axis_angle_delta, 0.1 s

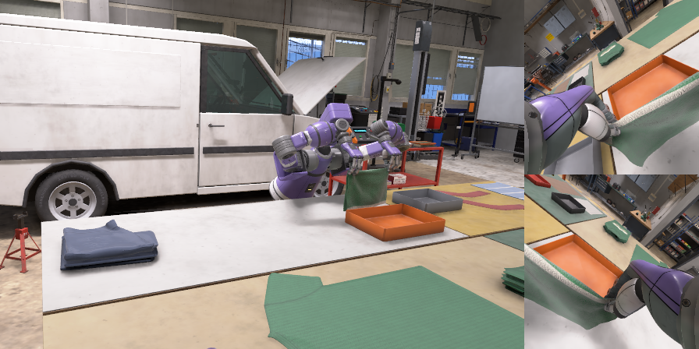R 486 -117 222, 0 0 -100, 100 0 0, 0, tips 15 37 124, 21 50 126, 8 52 126, -13 47 122. L 486 119 223, 0 0 -100, -100 0 0, 0, tips 18 -38 125, 21 -52 126, 2 -47 124, -13 -47 122. Base. Camera 1874 -1512 615, -82 53 -22, 53 85 5

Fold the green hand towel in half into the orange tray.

right position: 0.0 0.0 0.0; thumb: 0.7 4.2 -2.4; index: -0.3 -2.6 -1.4; middle: -0.3 -1.5 -0.8; ring: 0.0 0.0 0.0
left position: 0.0 0.0 0.0; rotation: 0.35 0.13 -0.93 0.1; thumb: 0.4 -4.3 -2.6; index: -0.3 2.9 -1.5; middle: 0.2 0.9 -0.6; ring: 0.0 -0.1 0.0
base: 0.0 0.0 0.0
